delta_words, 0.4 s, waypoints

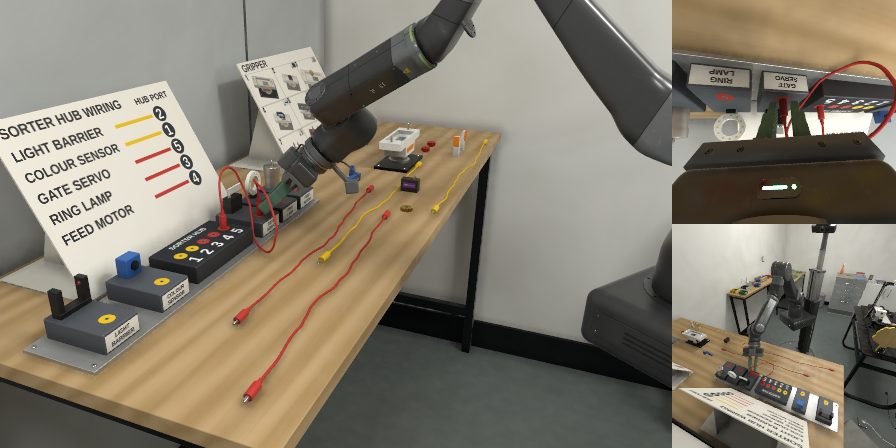R -129 403 1062, -71 71 4, -6 -1 -100, 18. Base. Camera 465, 0 39 92, 100 0 0

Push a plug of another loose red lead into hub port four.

R right 33 up 60 near 8 tipnear 7 cw 3 tipright 1 open 6 B500500500
